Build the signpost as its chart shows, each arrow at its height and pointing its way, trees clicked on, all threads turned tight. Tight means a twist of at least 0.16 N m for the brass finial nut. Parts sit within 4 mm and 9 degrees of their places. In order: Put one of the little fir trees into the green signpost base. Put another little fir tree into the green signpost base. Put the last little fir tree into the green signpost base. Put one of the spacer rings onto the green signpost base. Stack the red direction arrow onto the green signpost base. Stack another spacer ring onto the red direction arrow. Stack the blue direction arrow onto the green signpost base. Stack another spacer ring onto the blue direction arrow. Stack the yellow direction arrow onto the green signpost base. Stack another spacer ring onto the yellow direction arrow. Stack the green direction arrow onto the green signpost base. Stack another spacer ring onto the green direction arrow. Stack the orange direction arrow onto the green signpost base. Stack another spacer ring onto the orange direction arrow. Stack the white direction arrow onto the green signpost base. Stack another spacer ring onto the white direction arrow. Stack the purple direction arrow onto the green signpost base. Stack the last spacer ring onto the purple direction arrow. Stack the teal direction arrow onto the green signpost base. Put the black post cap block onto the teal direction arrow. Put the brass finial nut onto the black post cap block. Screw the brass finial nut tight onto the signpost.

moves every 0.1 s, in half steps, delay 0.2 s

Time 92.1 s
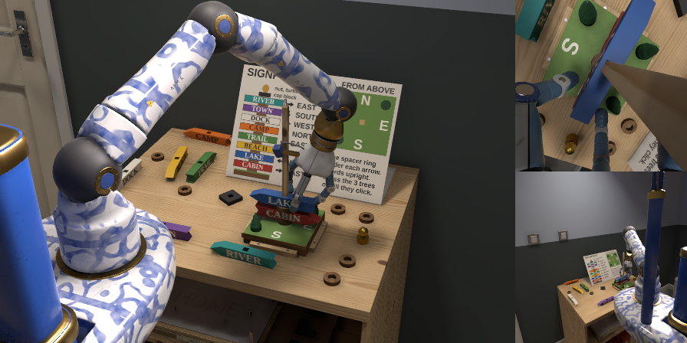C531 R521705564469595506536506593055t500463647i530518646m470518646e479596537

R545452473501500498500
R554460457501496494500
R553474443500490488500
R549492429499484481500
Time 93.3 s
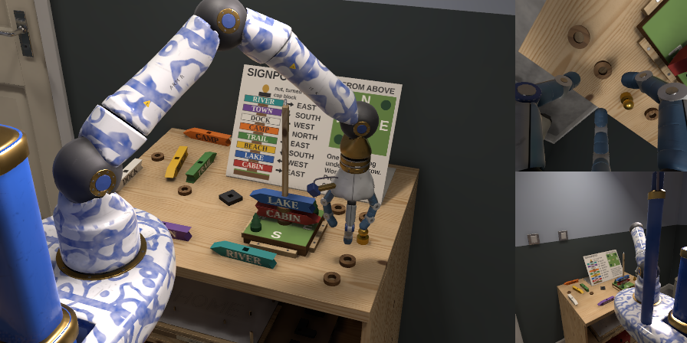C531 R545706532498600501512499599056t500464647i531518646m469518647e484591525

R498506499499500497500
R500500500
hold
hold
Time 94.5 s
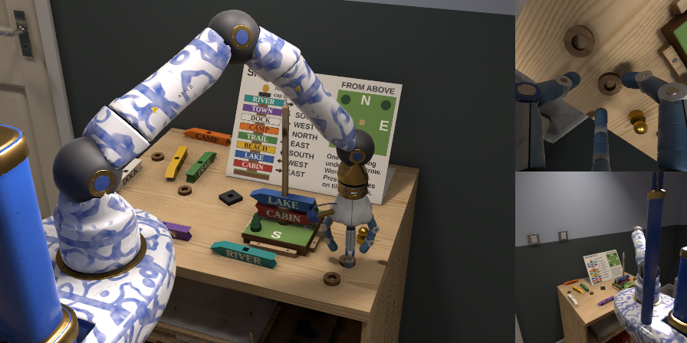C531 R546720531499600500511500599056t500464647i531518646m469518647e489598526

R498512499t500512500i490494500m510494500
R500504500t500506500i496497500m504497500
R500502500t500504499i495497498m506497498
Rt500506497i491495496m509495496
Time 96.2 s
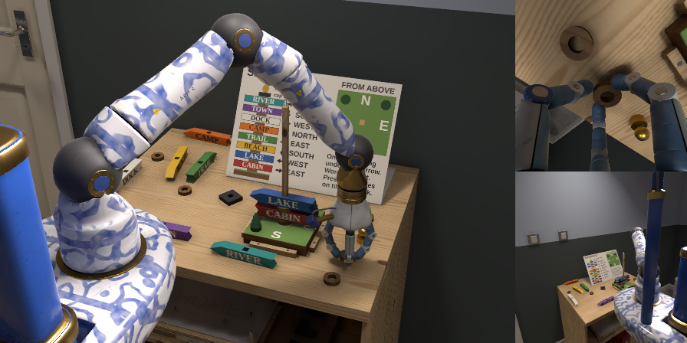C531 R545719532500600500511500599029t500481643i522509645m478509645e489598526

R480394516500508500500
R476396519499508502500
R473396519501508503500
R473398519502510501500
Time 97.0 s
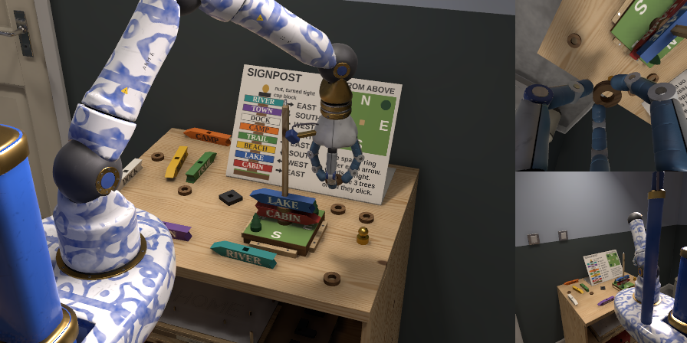C531 R536673539501600502522497597029t500481643i522509645m478509645e465572521

R467400530502510501500e456476484
R463404537499508502500
R459408544499508502500
R453416547502510501500
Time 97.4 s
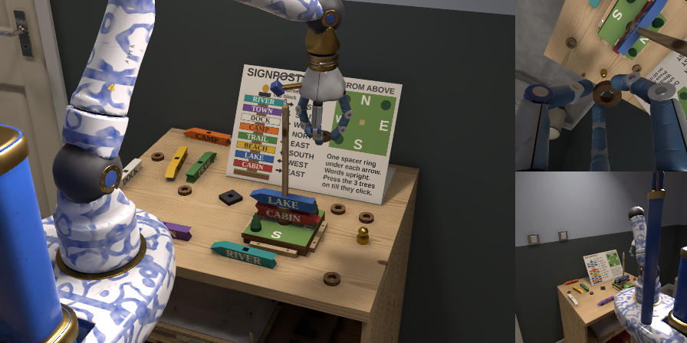C531 R529651544501600504529496596029t500481643i522509645m478509645e454565516

R450430552502508501500
R449450554502506501500
R456476546
R466496531
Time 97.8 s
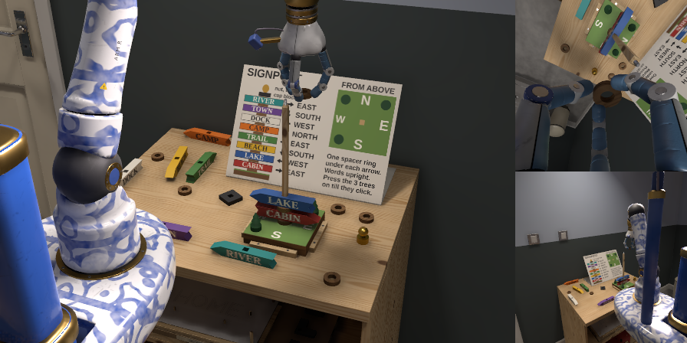C531 R519633554501600504535496594029t500481643i522509645m478509645e447562513

R480506519499500502500
R493504508
hold
hold
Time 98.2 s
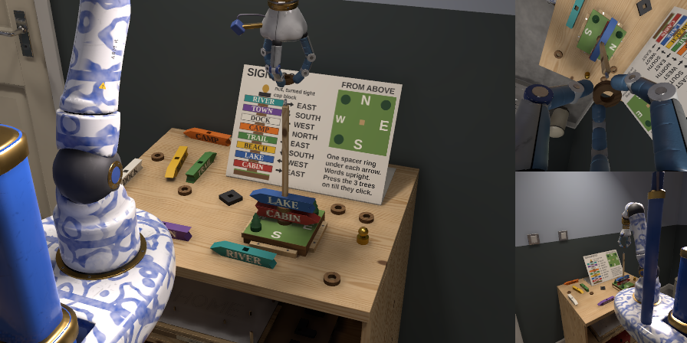C531 R511630561501600504536496593029t500481643i522509645m478509645e444561513

hold
R500500500
R500502500
R500508500
R501516503503500499500
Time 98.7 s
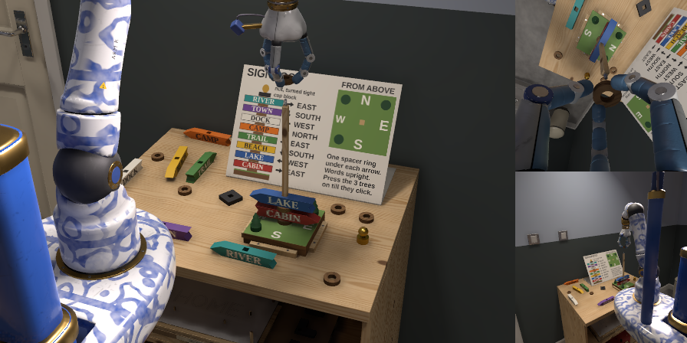C531 R511631562501600504536496593029t500481643i522509645m478509645e444561513

R501526503
R500534500503500499500
R502536501
R500538500
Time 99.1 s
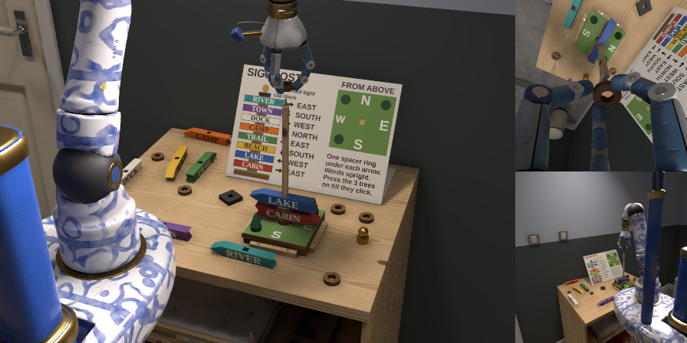C531 R511635562501600505536495593029t500481643i522509645m478509645e444561513

R500538500
R500538500
R499538497508500498500
R499540497516500495500
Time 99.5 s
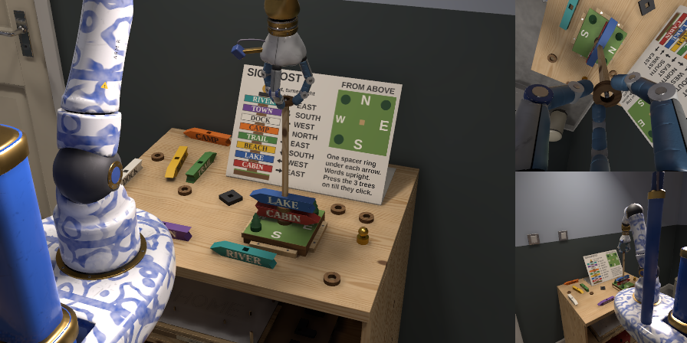C531 R511644562501600506536494593029t500481643i522509645m478509645e444562514

R497540496524500490500
R497542496529500489500
R497542496532500488500
R497546496530500487500
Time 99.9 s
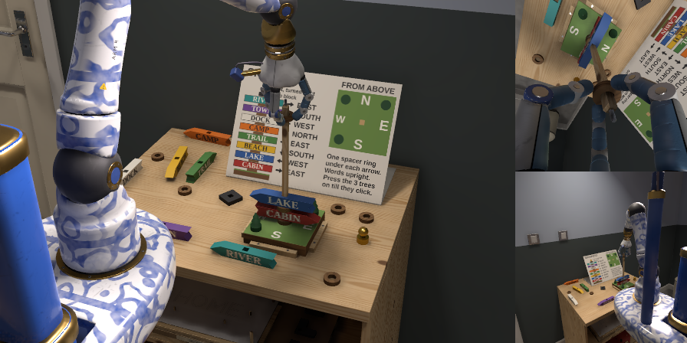C531 R511653562506598519536480591029t500481643i522509645m478509645e444560511

R497558496524500490500
R499572497517500494500
R501584498
R500590500
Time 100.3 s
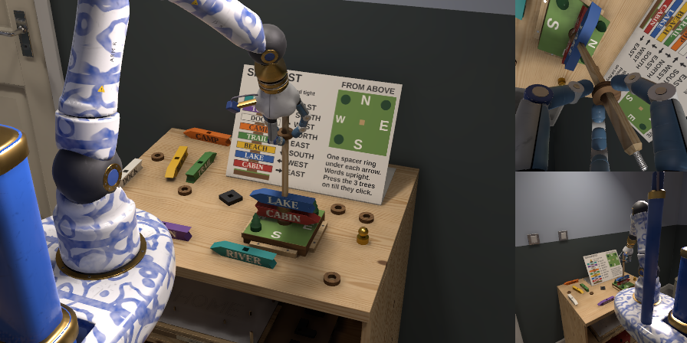C531 R511665562513592538534460585029t500481643i522509645m477509645e445559506

R500592500e550530542
R498592499
R498588499
R498578499
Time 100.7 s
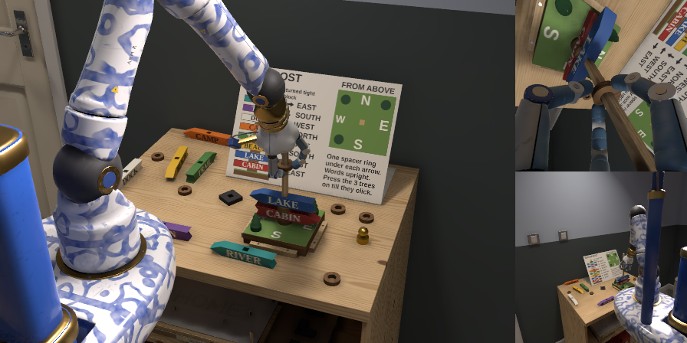C531 R512685562514591540533458584029t500481643i522509645m478509645e454564513

R500556500t500497501i494500498m506500498
R500534500t500491502i501504500m500504500
R500516500t500487503i505506501m495507501
Ri506507501m494507501
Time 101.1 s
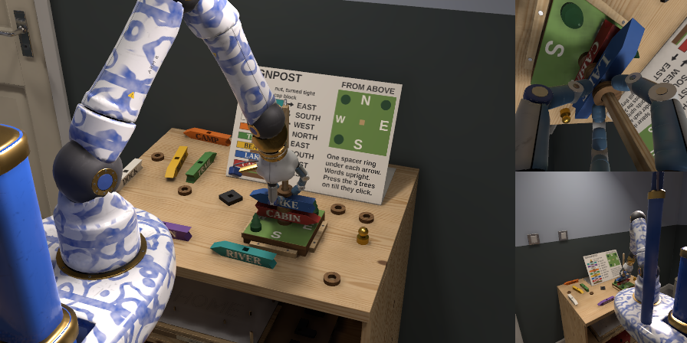C531 R512700562514591540533458584030t500479644i523510645m477509645e466571518

Rt500494501i506506502m493506502
Ri505504502m494504502
Ri504503501
Ri503501501
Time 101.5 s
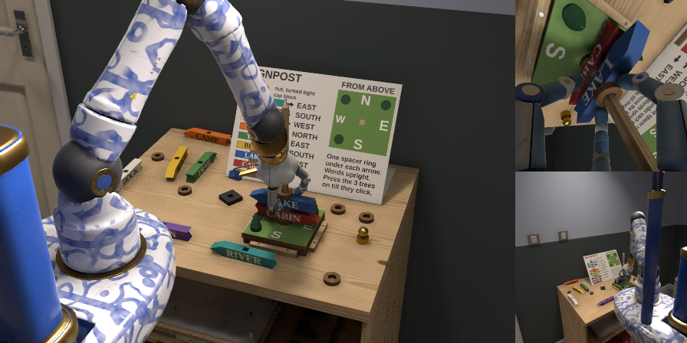C531 R512701562515590540533457584049t500468646i528517646m472517646e468573518

hold
Rm499500500
R498498499i500499500
R494490490i499498499m500499500
R489478478i498498499m501499500
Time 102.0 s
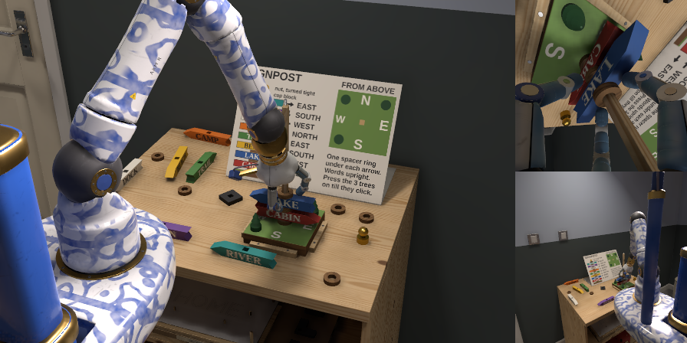C531 R512701562515590540533457584054t500467646i531519647m470518647e468573518

R474466469m502499499
R456458468t500498500i500501500m500500499
R434454486i501501500
R422456509498498499500m499500500
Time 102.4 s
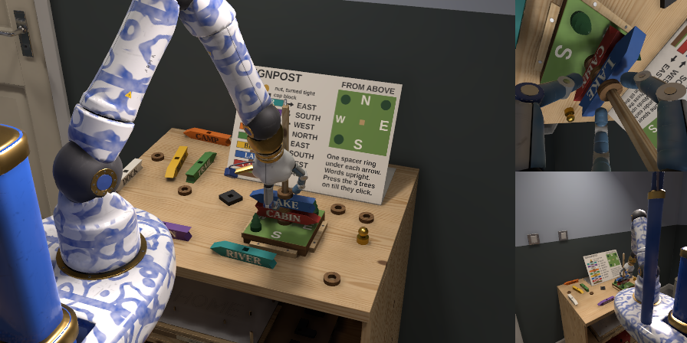C531 R509697558515590541533457584052t500467646i530517647m470517647e464568514

R417468534494482494500
R421484554491464488500
R428502579485450482500
R436518597482440479500
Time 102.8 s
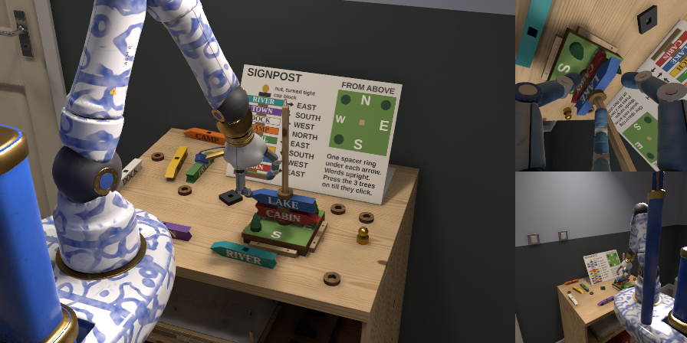C531 R493687559515591540528458586054t500465646i531518647m470517646e450561507

R445528609483434477500
R452534610484432480500
R451536612484430480500
R449534611484432480500
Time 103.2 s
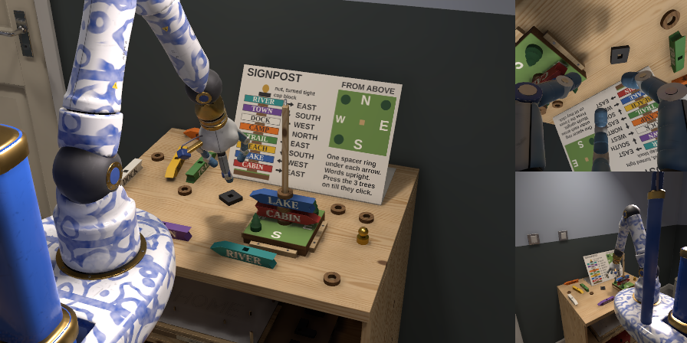C531 R478691578513593534483468593054t500465646i531518647m470517646e443564521

R443530610486430480500
R437526604487430481500e449556566
R428518599486430483500
R419512595486432485500
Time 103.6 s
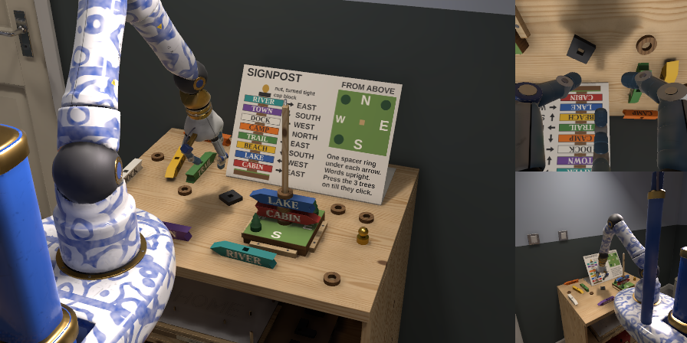C531 R466699603510596528433486573054t500465646i531518647m470517646e433576540

R414508587489438487500
R415508578492448491500
R427514560494468494500
R446524543499488497500
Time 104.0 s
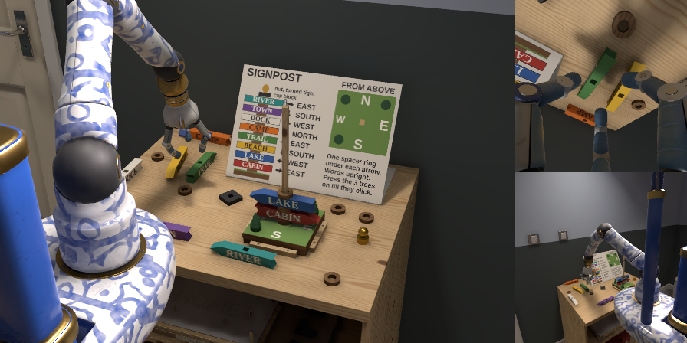C531 R449702623509597522405502530054t500465646i531518647m470517646e422588551

R470530525
R487530511
R498520503
hold
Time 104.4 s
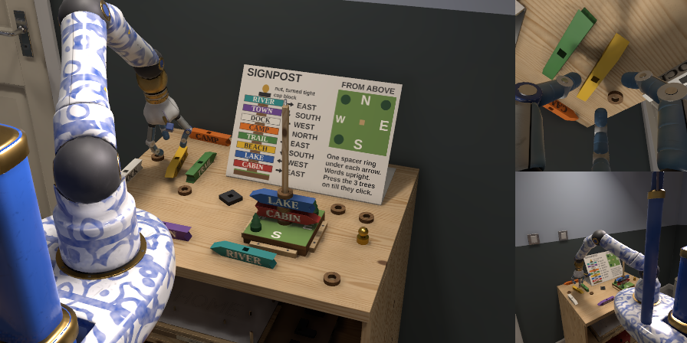C531 R436707633509598520401505516054t500465646i531518647m470517646e416597557

hold
R501498498
R501500498
R500510500
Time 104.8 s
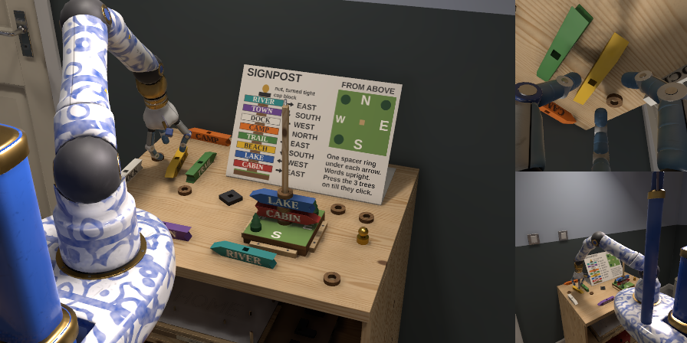C531 R436710634508597521401505516054t500465646i531518647m470517646e417599558

R502524501
R502538501
R501546498e497530514
R500544500
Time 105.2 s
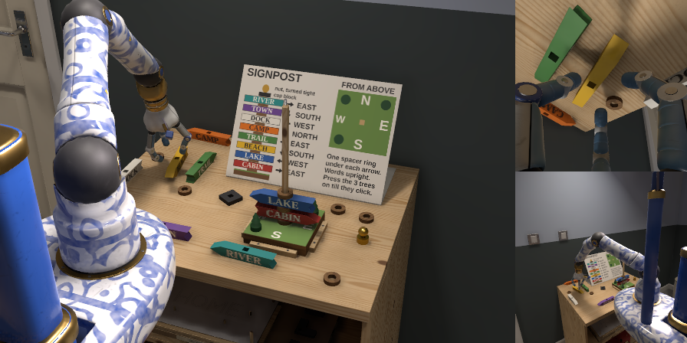C531 R436712634508597521401505517054t500465646i531518647m470517646e417600558

R500536500t500502500i498499500m502499500
R501524498t500507500i493496500m506497500
R500512500t500512500i490494500m510494500
R498508499t500512500i490494500m510494500
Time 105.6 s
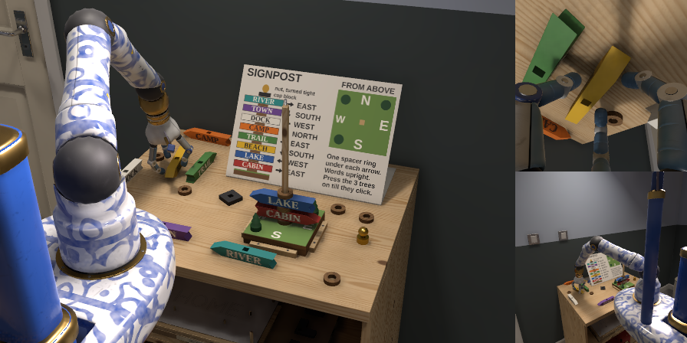C531 R436722634508598521402505517054t500465646i530518647m470517646e417606561

R500506500t500512500i489494500m510494500
R500504500t500499500i489493500m505497500
R500504500t500509496i491493495m509494495
R500506500t500519490i483487488m519487488
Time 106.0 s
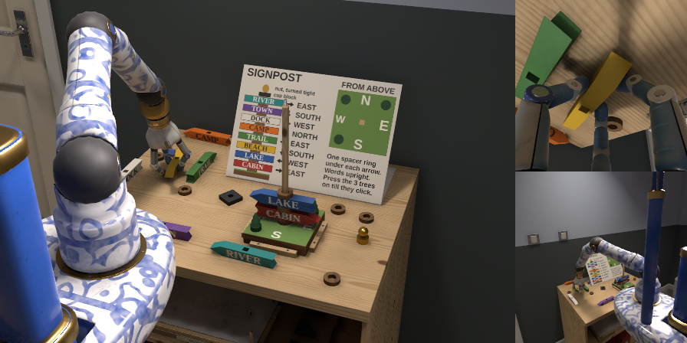C531 R436724634508597521402505517032t500476648i520513647m480512647e417608562

Rt500528485i475483478m527483479
Ri479484483m521484484
Rt500529485i486483488m513483489
Rt500527486i488482489m511483490
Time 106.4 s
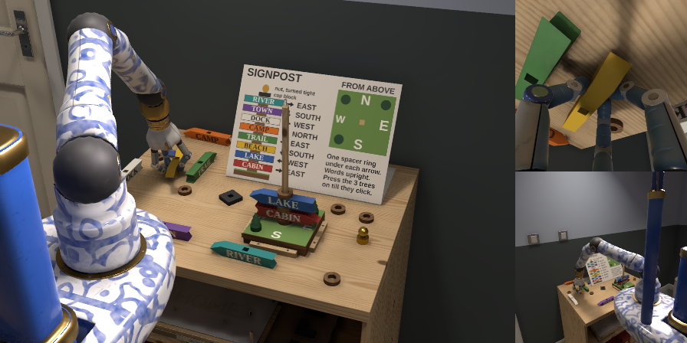C531 R437725634508597521402505517017t500476646i507511642m493511641e417608562

Rm511482490
R500498500t500528486i489481489m511481490
R501486498
R501468498t500528485m510481489
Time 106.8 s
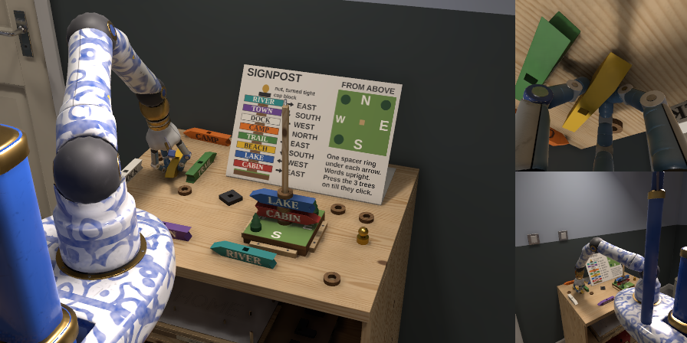C531 R436725634508597521402505517016t500477646i506511641m494511641e417608562

R507440492t500528486i484484486m515484486
R515418486
R525408475500502500500
R533408466e506432457
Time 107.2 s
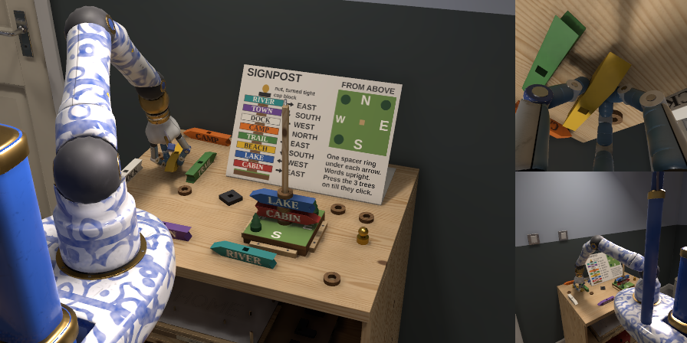C531 R437718633508597521402505517015t500476646i506510642m495510642e417603560

R539410460498504499500
R539412455498506499500
R543416453498506499500
R545418449497506501500
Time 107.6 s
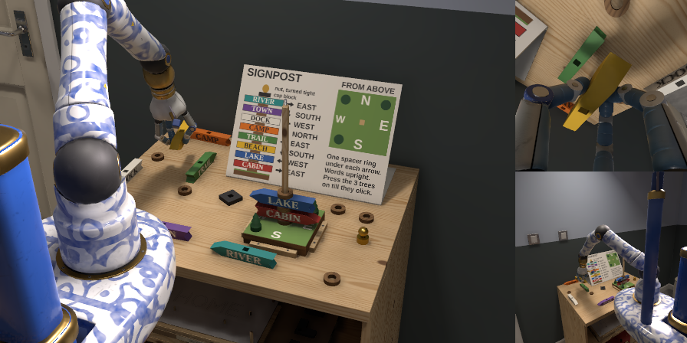C531 R444698626509597521402505518015t500477646i506511642m495511642e419587550

R543422448497506501500
R547424446498506499500
R549424442498506499500
R550426439498506499500
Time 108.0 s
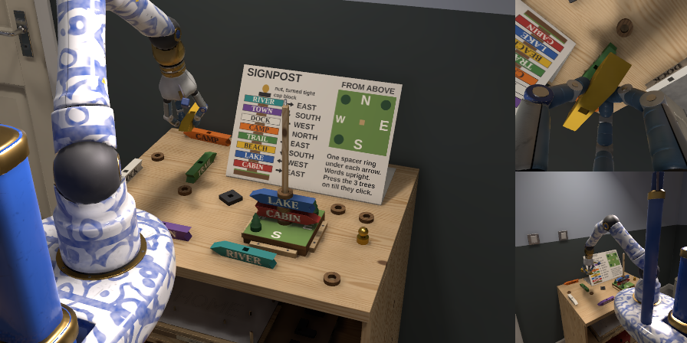C531 R453680615509597521403505522015t500477646i506511642m495511642e423574538

R551430437498506499500
R551434437498506499500e511466440
R551436434498506499500
R551436434498506499500
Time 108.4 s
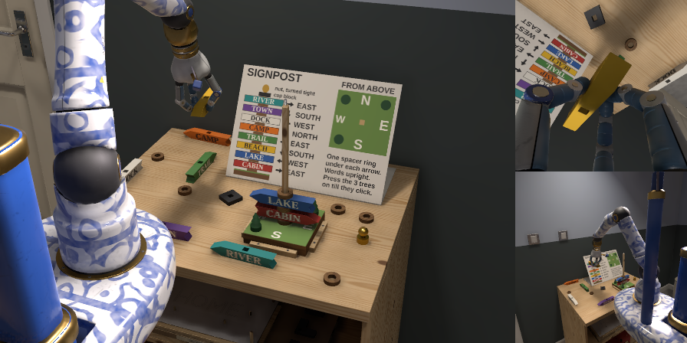C531 R463664602511597520404505527015t500477646i506511642m495511642e427564524

R555438435498506499500
R556442433497506501500
R557444431
R557444431498504499500
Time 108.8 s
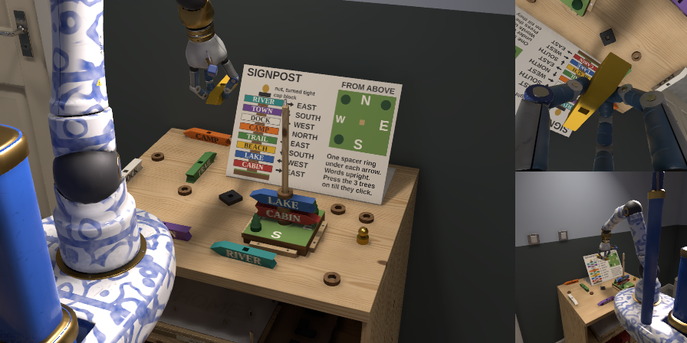C531 R475649588512597520405506531015t500477646i506511642m495511642e430558509

R558446429498506499500
R561450429498506499500
R561460429498506499500
R556472433498504499500
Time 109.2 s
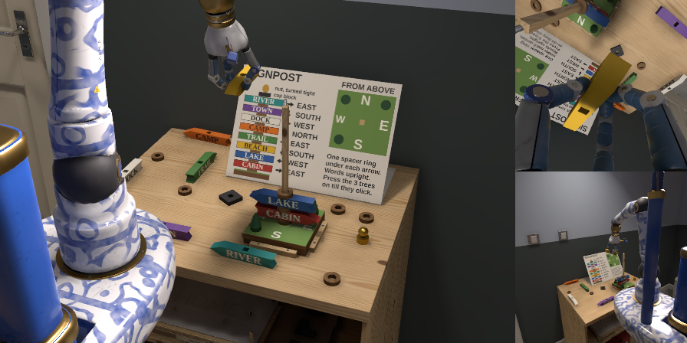C531 R487637573512597519406505534015t500477646i506511642m495511642e433555496

R545488449
R527502469500502500500
R513504485
hold
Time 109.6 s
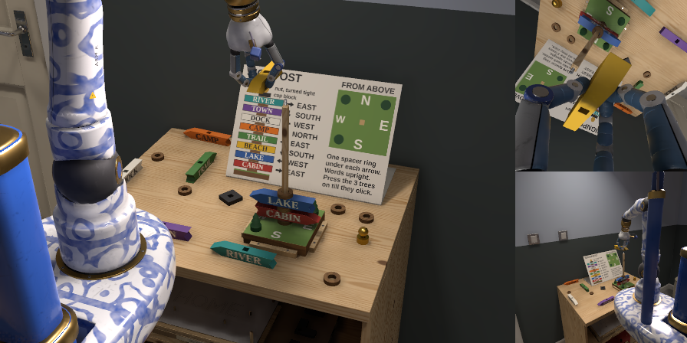C531 R499631559513597519407506536015t500477646i506511642m495511642e435555489

R500500500
R499500502498500499500
hold
R502500501
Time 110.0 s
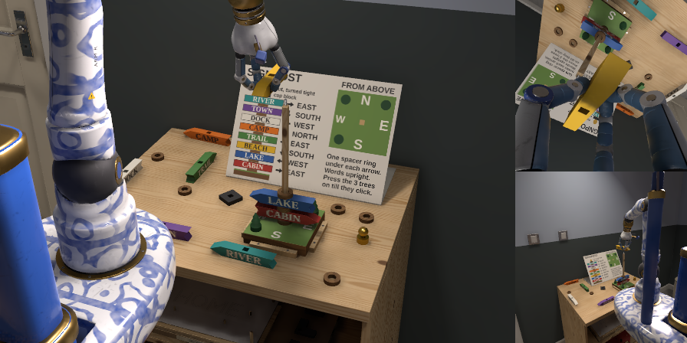C531 R500632557513597519407505537015t500477646i506511642m495511642e435555489

R512506500501500498500
R526514499503502499500
R531520499
R530524501503500499500
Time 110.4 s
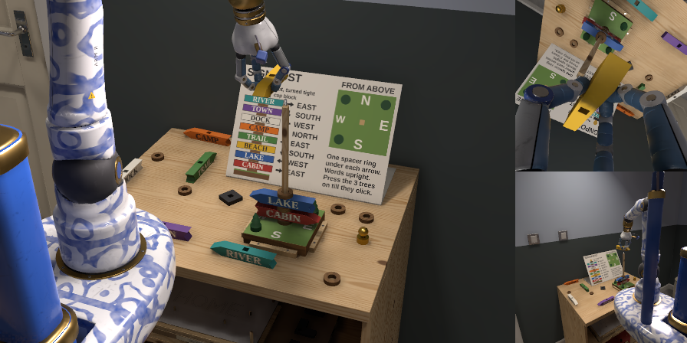C531 R501632557514597518407506537015t500477646i506511642m495511642e435555490

R518526501
R508528498
R503532499
R500538500
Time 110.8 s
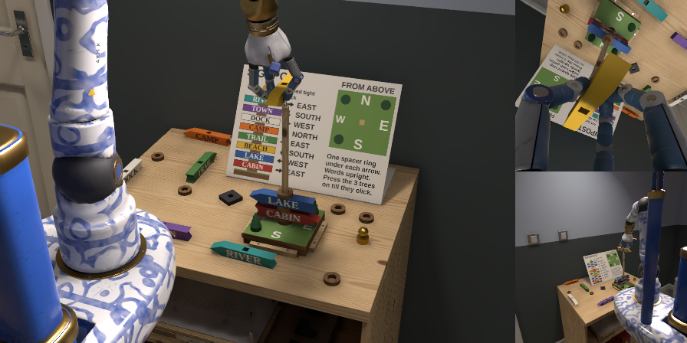C531 R507638557514597520407506537015t500477646i506511642m495511642e436556496

R500548500
R500558500
R500576500e505510544
R500590500
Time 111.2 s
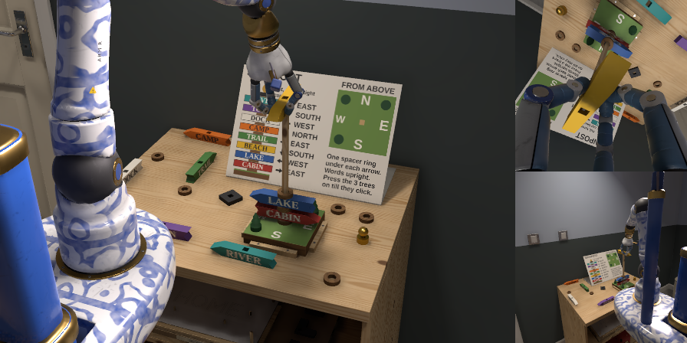C531 R507647557514597520407506538015t500477646i506511642m495511642e437556500

R500596500
R501594498
R500596500
R498596499
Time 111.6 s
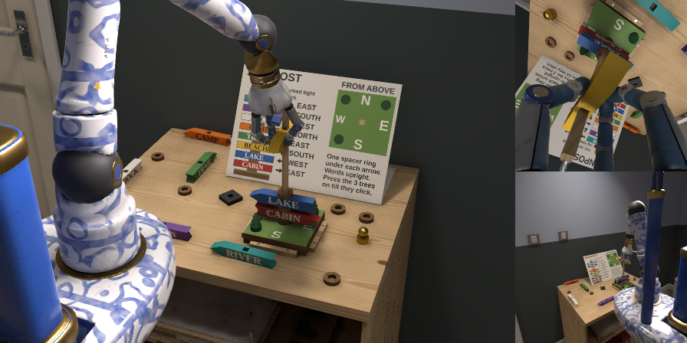C531 R508666557514597520407506538015t500477646i506511642m495511642e440560511

R498592499
R500580500t500527486i483486486m516486486
R500560500t500520490i490490492m509491492
R498538499t500503497i507500501m492501501e534512501
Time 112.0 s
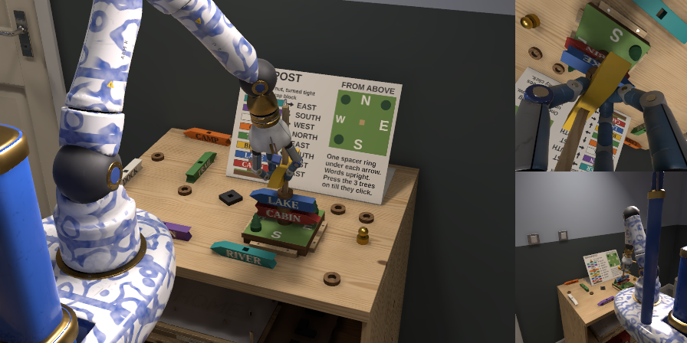C531 R508687557514597520408506538015t500477646i506511642m495511642e449566521

R498516499t500489500i521508505m479508505e521504491
Rt500486500i525510505m476510505
Rt500486501i525509504m476506504
Rt500494501i512502501m489501501
